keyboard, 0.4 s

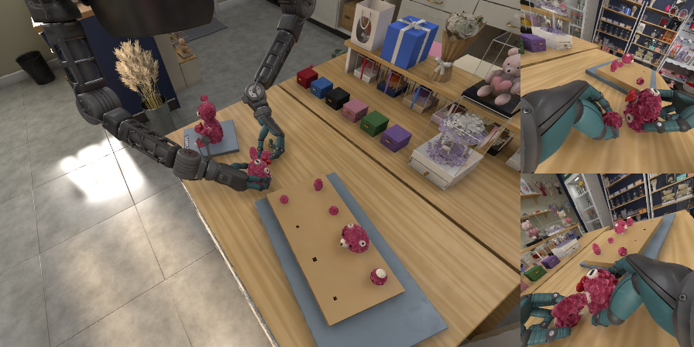R -74 692 561, 62 58 53, 66 -1 -75, 75, tips 17 6 125, 25 95 125, 6 97 125, -10 43 55. L -43 705 650, -33 64 -69, -90 0 44, 26, tips 18 -27 127, 23 -70 125, 3 -65 122, -10 -40 66. Base. Camera 729, -7 78 63, 100 9 0

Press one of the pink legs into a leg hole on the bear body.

R> x15 L> a4 s12 x14
